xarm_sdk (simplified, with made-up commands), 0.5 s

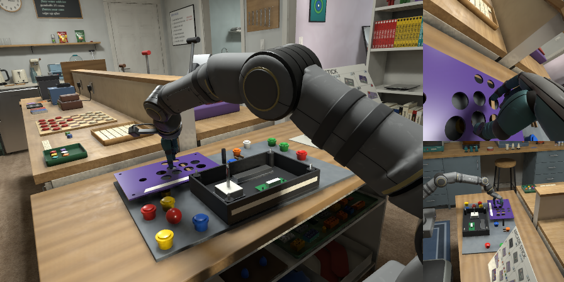R 679 73 72, 4 -3 -100, 86 -51 4, 28, tips 13 11 104, 13 67 105, 5 37 63. Base. Camera 4 327 358, 82 -47 -31, -51 -86 -6
arm.set_servo_cartesian([679.1, 72.9, 71.7, 177.5, 0.2, 59.2])
arm.set_gripper_position(298)
arm.move_thumb(12.8, 11.2, 104.4)
arm.move_index(12.9, 67.4, 105.3)
arm.move_middle(5.5, 36.7, 62.7)
base.move(0.0, 0.0, 0.0)

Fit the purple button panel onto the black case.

arm.set_servo_cartesian([679.8, 74.2, 70.9, 177.5, 0.3, 59.2])
arm.set_gripper_position(290)
arm.move_thumb(12.7, 11.5, 104.4)
arm.move_index(13.1, 67.6, 105.0)
arm.move_middle(5.5, 35.9, 62.2)
base.move(9.1, 10.2, 0.0)
